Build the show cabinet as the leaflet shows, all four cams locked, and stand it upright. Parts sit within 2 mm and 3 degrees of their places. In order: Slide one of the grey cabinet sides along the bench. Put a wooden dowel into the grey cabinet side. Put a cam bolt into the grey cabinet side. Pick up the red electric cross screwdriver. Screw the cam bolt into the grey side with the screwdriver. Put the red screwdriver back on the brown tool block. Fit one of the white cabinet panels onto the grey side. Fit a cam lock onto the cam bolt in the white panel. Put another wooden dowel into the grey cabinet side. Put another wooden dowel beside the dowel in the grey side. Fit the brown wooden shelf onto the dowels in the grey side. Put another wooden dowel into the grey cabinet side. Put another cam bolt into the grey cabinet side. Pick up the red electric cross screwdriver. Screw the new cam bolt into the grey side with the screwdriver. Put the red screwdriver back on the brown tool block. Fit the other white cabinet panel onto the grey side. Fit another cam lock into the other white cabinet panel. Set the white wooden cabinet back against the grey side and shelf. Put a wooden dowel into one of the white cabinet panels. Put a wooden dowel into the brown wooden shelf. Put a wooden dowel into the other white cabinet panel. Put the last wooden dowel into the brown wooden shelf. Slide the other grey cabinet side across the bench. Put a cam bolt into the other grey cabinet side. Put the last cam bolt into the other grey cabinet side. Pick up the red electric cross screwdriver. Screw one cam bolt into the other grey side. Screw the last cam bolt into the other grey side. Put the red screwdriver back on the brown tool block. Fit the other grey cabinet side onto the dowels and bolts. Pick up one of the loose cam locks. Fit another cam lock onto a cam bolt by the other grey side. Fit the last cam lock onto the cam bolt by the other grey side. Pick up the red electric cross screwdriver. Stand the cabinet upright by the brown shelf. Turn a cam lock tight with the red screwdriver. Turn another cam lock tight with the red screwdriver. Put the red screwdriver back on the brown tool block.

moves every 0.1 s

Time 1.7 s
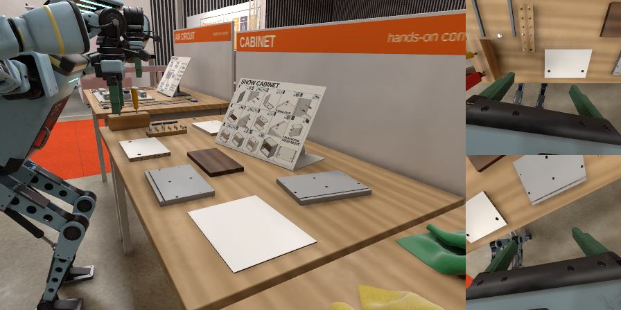C519 R421541456500600500525500403110e360502410 L405528562499600500526501403110e380503628

hold
B496498503
B485492509
B470485517
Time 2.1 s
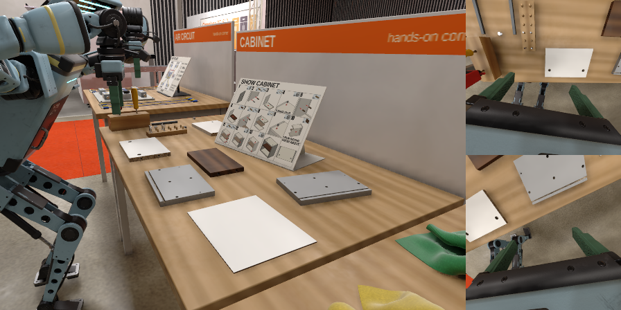C519 R420542456500600500527500404110e360502409 L403528562499600500528500404110e377503628

B458479524
B452476527
B452476528
B458478525
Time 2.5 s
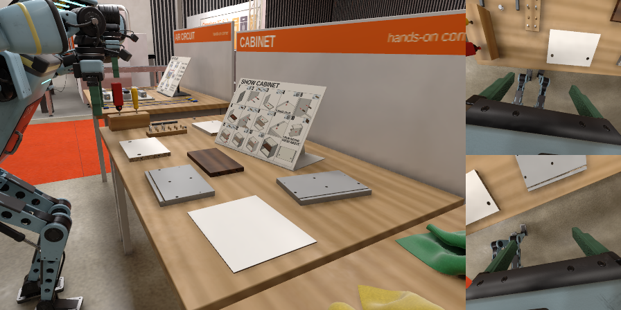C519 R409541450500600500534500406110e354502400 L383528554499600500535501406110e355503619

B468484519
B482491510
hold
B502499500
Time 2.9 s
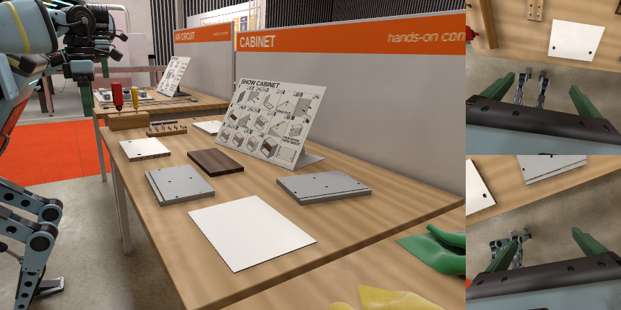C519 R405541448500600500537500407110e351502395 L377528551499600500538501407110e344503614

B502497500
B500494500
B499492500
B498489501
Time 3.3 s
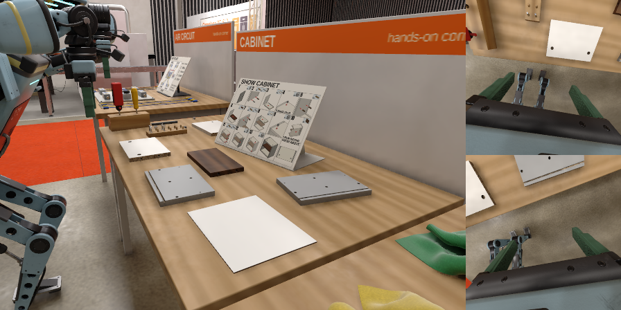C519 R407541446500600500537500407110e353502393 L378528549499600500538501407110e345503612

B498487502
B499486502
B499484501
B498482501
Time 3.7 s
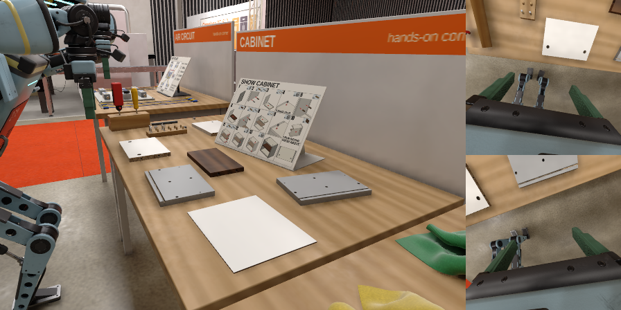C519 R409541440500600500537500407110e355502388 L380528543499600500538501408110e346503606

B498480502
B498478502
B498476502
B498475502
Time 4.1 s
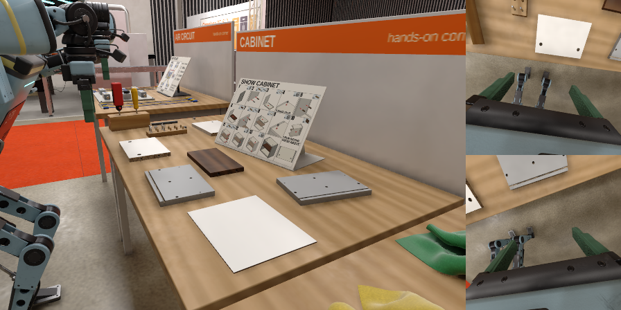C519 R412541432500600500538500407110e358502379 L383528534499600500539501408110e349503598

B498473503
B498472503
B498470502
B498469502
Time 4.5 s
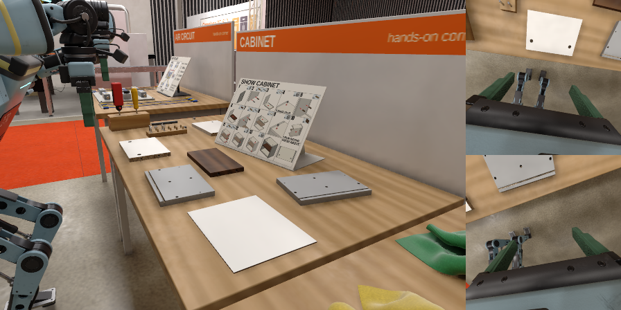C519 R417541421500600500539500408110e363502368 L387528523499600500540501408110e352503587

B497468503
B497466503
B497465503
B497464503
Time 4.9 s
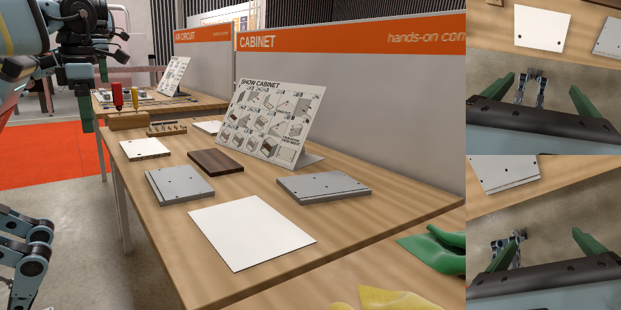C519 R421541410500600500539500408110e369502355 L390528512499600500540501408110e356503574

B497463504
B497462504
B497461503
B497461503
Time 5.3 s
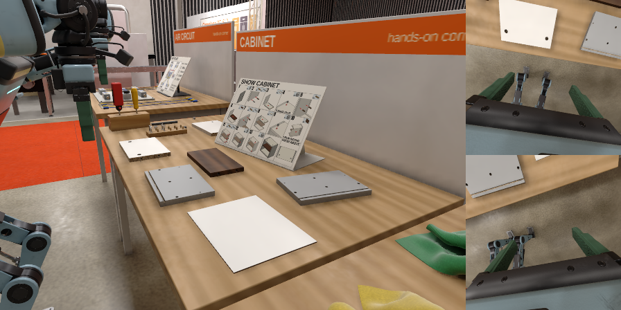C519 R428541394500600500540500409110e375502340 L396528495499600500541501409110e360503559

B497460503
B497460504
B497459504
B497459504
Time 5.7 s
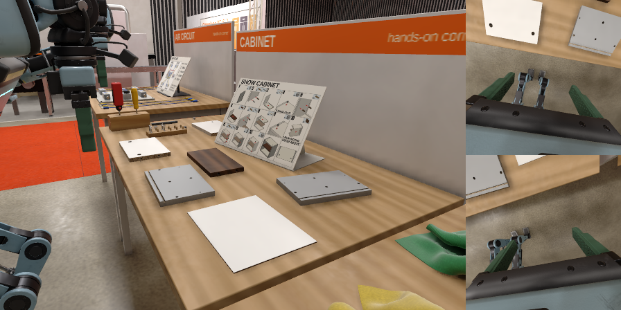C519 R435541379500600500541500409110e383502325 L402528480499600500542501409110e365503543

B497459503
B497459503
B496459504
B496459504
